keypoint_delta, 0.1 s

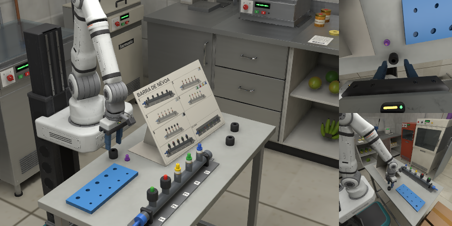R -217 919 1532, -10 99 8, -61 0 -80, 47. Camera 987, 0 46 89, 100 1 0

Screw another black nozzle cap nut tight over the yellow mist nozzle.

R496513510497500502500501500
